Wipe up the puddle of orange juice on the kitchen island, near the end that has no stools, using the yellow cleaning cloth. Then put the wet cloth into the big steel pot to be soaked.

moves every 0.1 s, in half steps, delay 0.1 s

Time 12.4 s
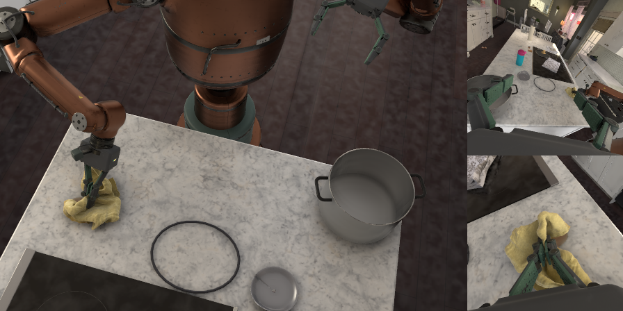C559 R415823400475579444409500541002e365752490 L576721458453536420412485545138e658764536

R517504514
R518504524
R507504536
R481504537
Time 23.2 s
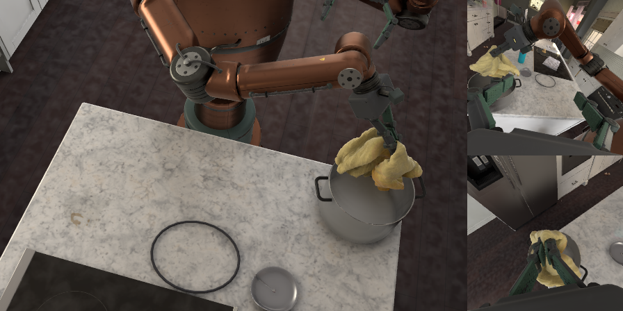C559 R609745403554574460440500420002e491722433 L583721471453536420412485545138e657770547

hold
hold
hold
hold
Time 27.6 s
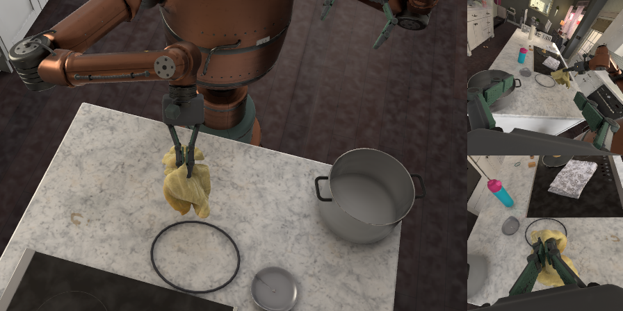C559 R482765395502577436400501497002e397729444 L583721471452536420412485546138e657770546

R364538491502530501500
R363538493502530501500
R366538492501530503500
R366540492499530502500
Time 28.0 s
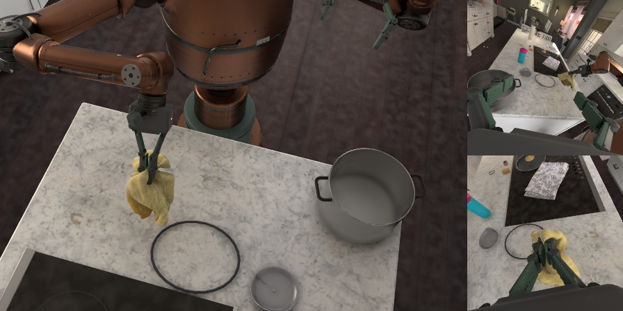C559 R459772393491577437401501515002e383727458 L583721471452536420412485546138e657770546

R368544493499528502500
R370552494500528500500
R376562495502526501500
R385574496502522501500
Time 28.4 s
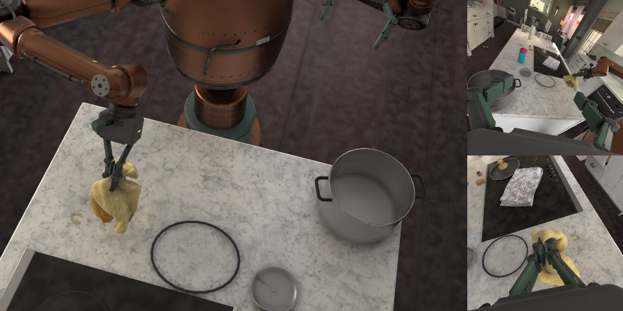C559 R436780392481577439405501531002e373721471 L583721471452536420412485546138e657770546

R395582495500520500500
R406590494500516500500
R417598496500512500500
R430604497500510500500
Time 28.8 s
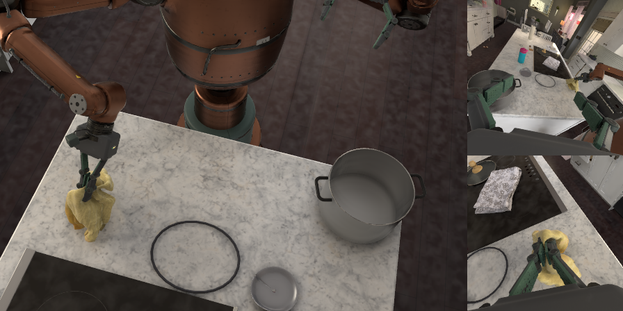C559 R418795391474577442409500542002e369719479 L583721471452536420412485545138e657770546

R441606498
R454606499500504500500
R462602499e498540492
R472586500e502532489
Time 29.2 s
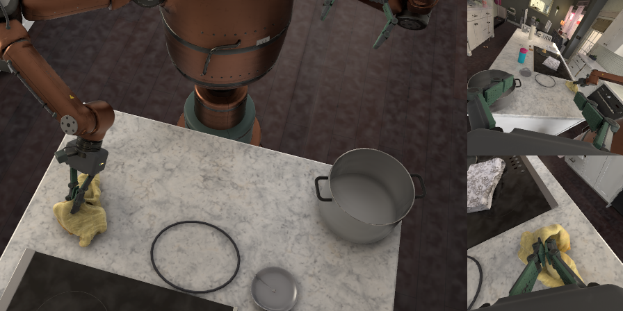C559 R408813390472577443411500545002e368723480 L583721471452536420412485545138e657770546

R479564500e502524492
R488540500e500518496
R496516500 Le499500497
hold
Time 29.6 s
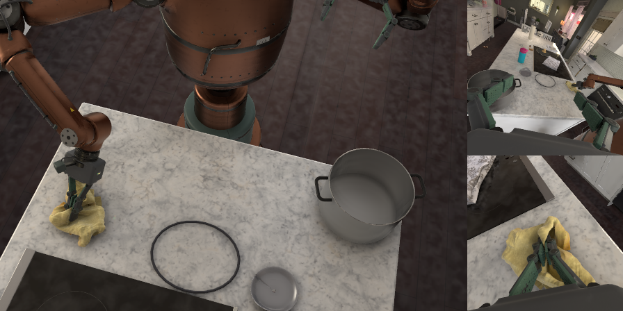C559 R405823390472577443411500545002e368728479 L583721471452536420412485545138e657770546

hold
hold
hold
hold
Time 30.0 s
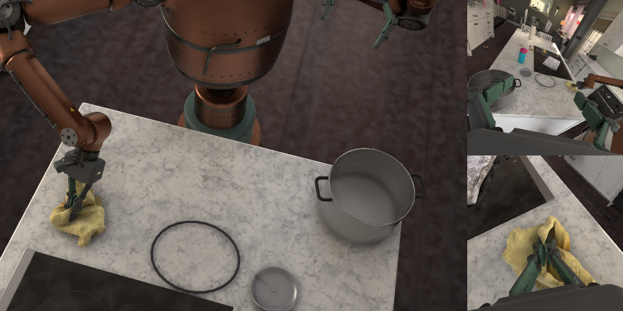C559 R405823390472577443411501545002e368729479 L583721471453536420412485545138e657770546

R491506495
R482506487
R484506475
R496506463
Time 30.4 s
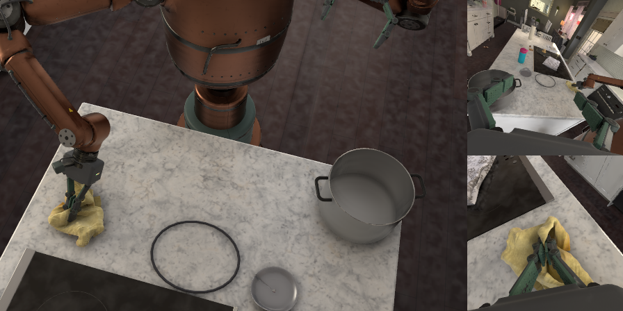C559 R403823389472577443411500545002e368729479 L583721471453536420412485545138e657770546

R518506464
R541506473
R555506497
R557506521
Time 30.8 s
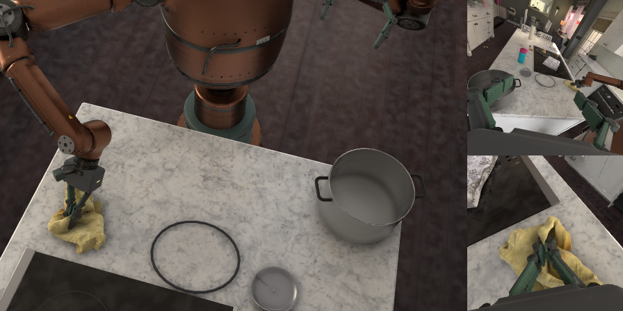C559 R406823384471577443411500545002e369732476 L583721471453536420412485545138e657770546

R542506547
R523506564
R495506569
R472508565
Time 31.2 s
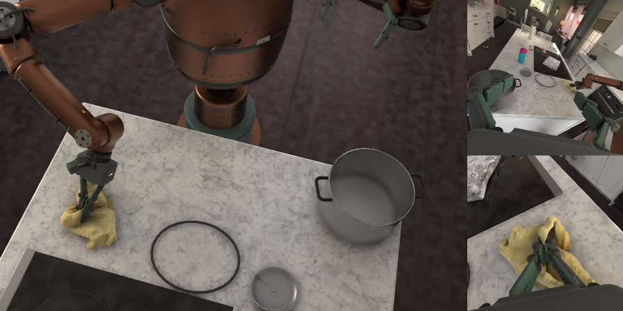C559 R413823391471577443411500545002e370734476 L583721471453536420412485545138e657770546

R450508550
R437508533
R430508508
R430508485
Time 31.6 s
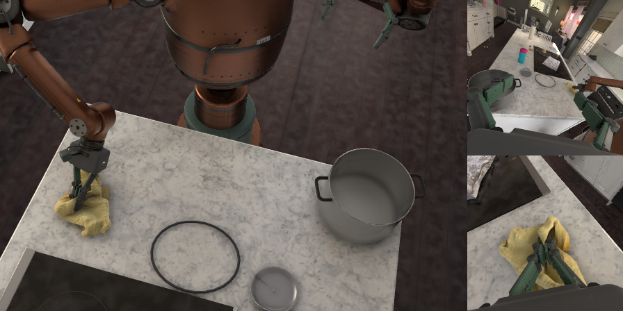C559 R405823398472577442411501545002e367726482 L584721471452536420412485545138e657770546

R441508462
R458508445 L498500499
R482508434
R505508431
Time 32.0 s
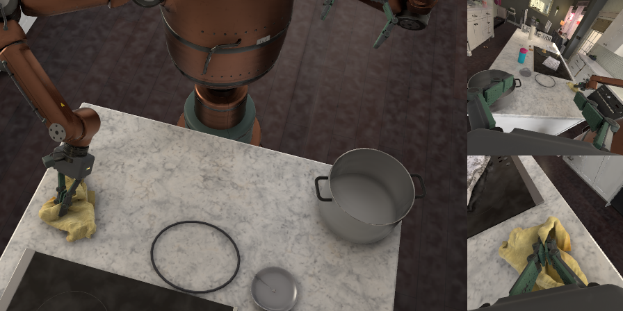C559 R396823392472577443411500545002e366723484 L583721471452536420412485546138e657770546

R531508439
R550506453
R565506475 L499500497
R571506497
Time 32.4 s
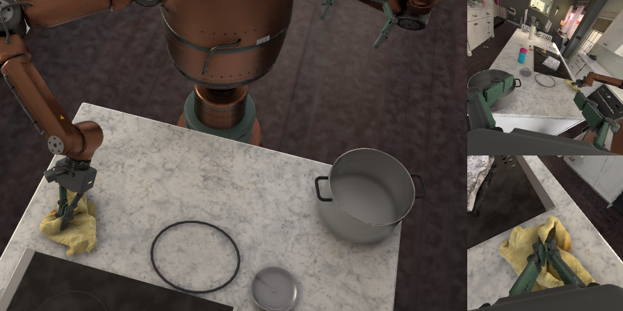C559 R401823382471577443411500545002e368731478 L583721471453536420412485545138e657770546

R569506521
R557506542
R538506559
R516506569
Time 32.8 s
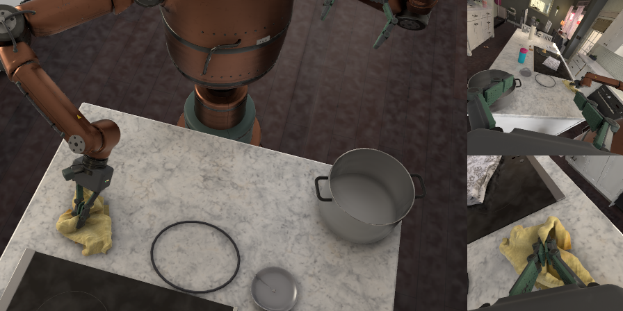C559 R411823386471577443411500545002e370736475 L583721471453536420412485545138e657770546

R488508569
R466508563
R447508548
R435508529
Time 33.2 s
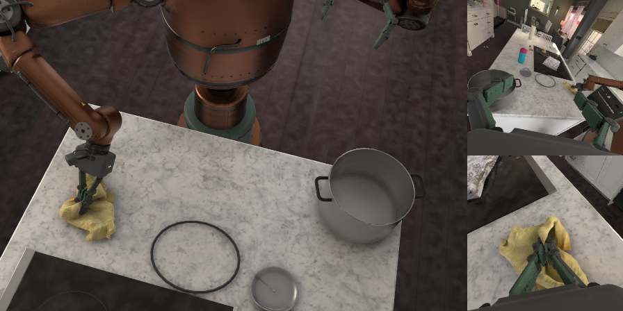C559 R410823396472577442411501545002e368731479 L583721471452536420412485545138e657770546

R429504503
R431502479
R446498457
R463494440
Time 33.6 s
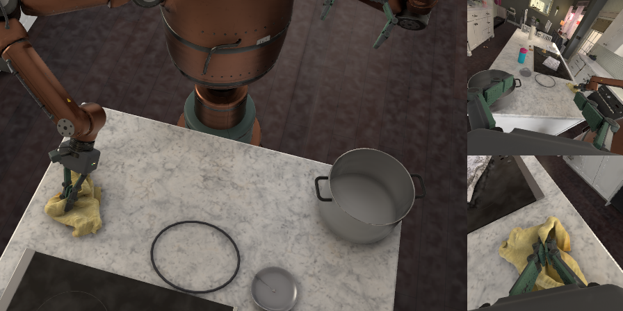C559 R399823396472577443411501545002e366723484 L583721471452536420412485546138e657770546

R490490434
R513486434
R537480443
R554474459
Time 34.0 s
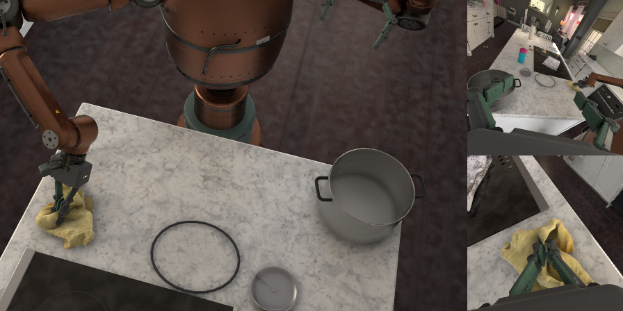C559 R397822385472578444411500545002e367727482 L583721471453536420412485545138e657770546

R551474476
hold
R513492498
hold
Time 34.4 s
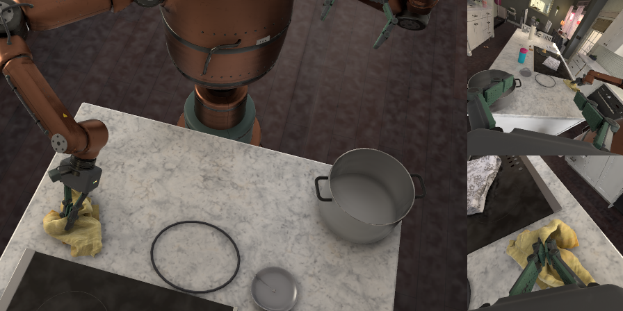C559 R405818381471577444411500545002e369732477 L583721471453536420412485545138e657770546

hold
hold
hold
hold
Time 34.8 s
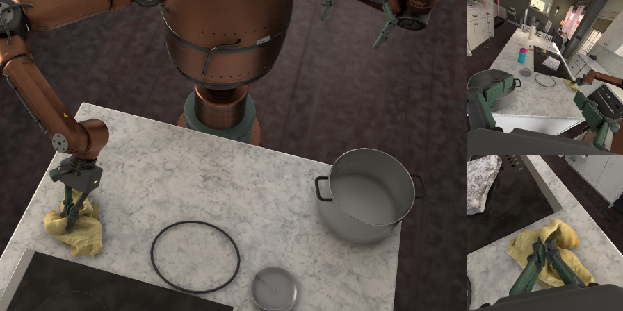C559 R405818381472577443411500545002e369732477 L583721471453536420412485545138e657770546

R509482501500498500500
R522462501500496500500
R540430502500492500500
R556408507500490500500
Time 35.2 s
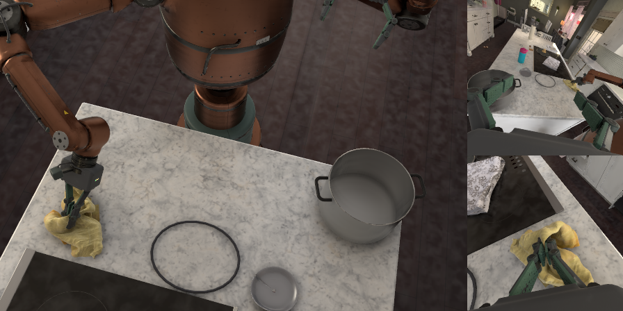C559 R407814381472577443410500544002e369731477 L583721471453536420412485545138e657770546

R568392507500488500500
R574390508500486500500
R581390508500484500500
R586392508498484499500
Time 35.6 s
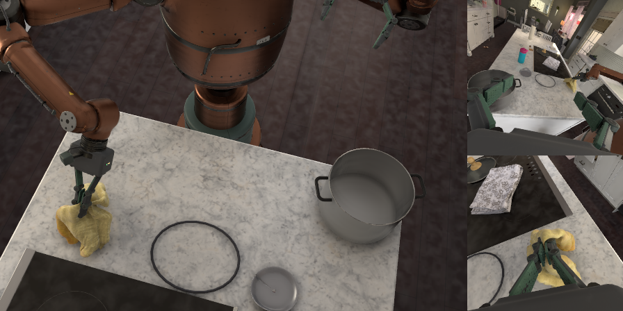C559 R419796382477577441407500537002e370725477 L583721471453536420412485545138e657770546

R590396508498482499500
R593400510500482500500
R600404511500480500500
R604410512500480500500e532502449
